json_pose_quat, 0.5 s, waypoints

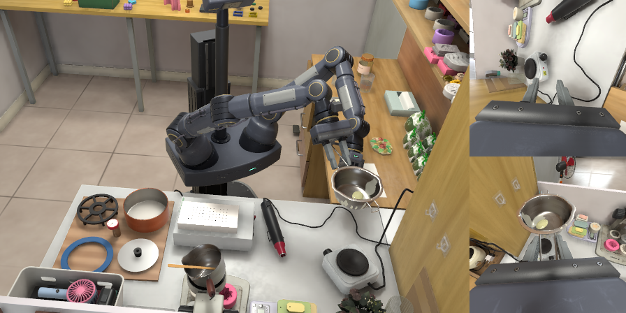R 670 63 380, 81 -10 -58, -12 -99 0, 33. L 589 192 156, 57 -52 -63, -61 25 -75, 35. Base. Camera 1347 -624 1165, -68 35 -65, 43 90 3
{"right": {"position": [0.670, 0.063, 0.380], "rotation": [0.028, 0.886, -0.056, 0.459], "gripper": 0.033}, "left": {"position": [0.589, 0.192, 0.156], "rotation": [0.126, -0.458, 0.779, -0.408], "gripper": 0.035}, "base": [0.000, 0.000, 0.000]}

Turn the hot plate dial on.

{"right": {"position": [0.670, 0.063, 0.381], "rotation": [0.028, 0.885, -0.056, 0.461], "gripper": 0.020}, "left": {"position": [0.668, 0.120, 0.079], "rotation": [0.215, -0.194, 0.851, -0.439]}}
